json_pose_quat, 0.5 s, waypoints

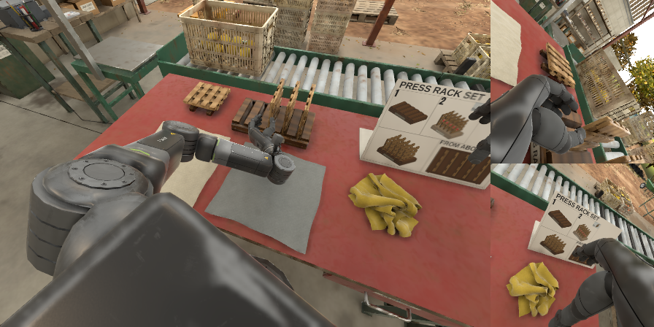R 473 -135 1183, 0 0 -100, 100 0 0, 96, tips 15 -12 123, 21 106 124, 4 106 125, -13 107 122, -28 104 102. L 521 309 945, 96 29 0, 29 -95 10, 29, tips 15 -25 124, 21 -69 125, 4 -69 125, -12 -70 122, -28 -72 109. Base. Head 37 54. Camera 57 44 1419, 45 35 -82, 61 -80 -1
{"right": {"position": [0.473, -0.135, 1.183], "rotation": [0.000, 0.707, 0.707, 0.000], "gripper": 0.096, "thumb": [0.015, -0.012, 0.123], "index": [0.021, 0.106, 0.124], "middle": [0.004, 0.106, 0.125], "ring": [-0.013, 0.107, 0.122], "little": [-0.028, 0.104, 0.102]}, "left": {"position": [0.521, 0.309, 0.945], "rotation": [0.069, -0.693, -0.139, -0.704], "gripper": 0.029, "thumb": [0.015, -0.025, 0.124], "index": [0.021, -0.069, 0.125], "middle": [0.004, -0.069, 0.125], "ring": [-0.012, -0.070, 0.122], "little": [-0.028, -0.072, 0.109]}, "base": [0.000, 0.000, 0.000], "head": [0.650, 0.948]}

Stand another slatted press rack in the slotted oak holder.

{"right": {"position": [0.474, -0.139, 1.183], "rotation": [-0.001, 0.707, 0.707, 0.001]}, "left": {"position": [0.522, 0.306, 0.946], "rotation": [0.070, -0.693, -0.137, -0.704]}, "base": [-0.007, 0.020, -0.003]}
